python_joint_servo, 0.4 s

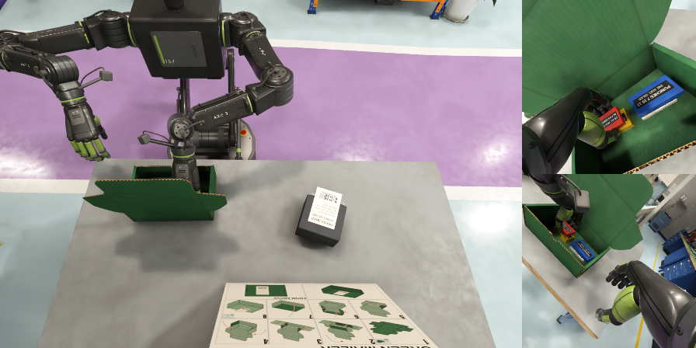R joints 107 59 -86 119 79 -75 48, 463 -192 935, 1 1 -100, 96 26 2, 57, tips 15 11 125, 21 83 126, 4 83 125, -13 83 122, -27 84 109. L joints 99 22 -96 89 63 -74 72, 581 45 847, 0 0 -100, -100 1 0, 34, tips 15 -23 124, 22 -73 125, 4 -73 125, -13 -72 121, -28 -70 109. Torso joints 252. Base. Camera 939 256 1657, -46 2 -89, 1 100 2
right.servo_j([1.869, 1.028, -1.503, 2.085, 1.386, -1.311, 0.842])
right.gripper.move(0.057)
right.move_thumb(0.015, 0.011, 0.125)
right.move_index(0.021, 0.083, 0.126)
right.move_middle(0.004, 0.083, 0.125)
right.move_ring(-0.013, 0.083, 0.122)
right.move_little(-0.027, 0.084, 0.109)
left.servo_j([1.722, 0.385, -1.676, 1.549, 1.103, -1.285, 1.250])
left.gripper.move(0.034)
left.move_thumb(0.015, -0.023, 0.124)
left.move_index(0.022, -0.073, 0.125)
left.move_middle(0.004, -0.073, 0.125)
left.move_ring(-0.013, -0.072, 0.121)
left.move_little(-0.028, -0.070, 0.109)
torso.move(0.252)
base.move(0.000, 0.000, 0.000)

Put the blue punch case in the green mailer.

right.servo_j([1.868, 1.028, -1.504, 2.082, 1.386, -1.310, 0.841])
right.move_little(-0.027, 0.085, 0.109)
left.servo_j([1.694, 0.388, -1.687, 1.557, 1.069, -1.268, 1.271])
left.gripper.move(0.040)
left.move_thumb(0.015, -0.020, 0.124)
left.move_index(0.021, -0.076, 0.126)
left.move_middle(0.004, -0.076, 0.125)
left.move_ring(-0.012, -0.075, 0.121)
left.move_little(-0.028, -0.074, 0.109)
